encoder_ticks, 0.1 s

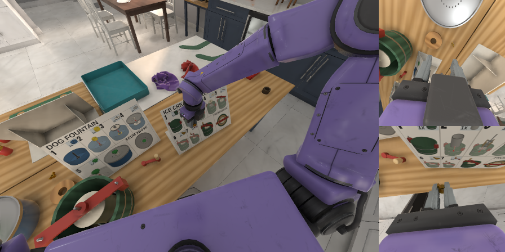R joints 151 11 28 119 134 52 4, 419 -120 261, 0 0 -100, 47 -88 0, 15. L joints 143 18 -57 85 45 -74 82, 372 640 319, 0 0 -100, 78 62 0, 49. Torso joints 817. Base. Head -16 58. Camera 116 -19 739, 52 -15 -84, -28 -96 0
3767,2174,2369,3396,3567,2636,2096,15,3678,2252,1403,3010,2557,1207,2979,49,817,0,0,2048,1866,2702

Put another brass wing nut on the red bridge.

3765,2173,2370,3394,3568,2638,2096,0,3607,2291,1452,2950,2564,1235,2994,49,817,0,0,2048,1866,2702
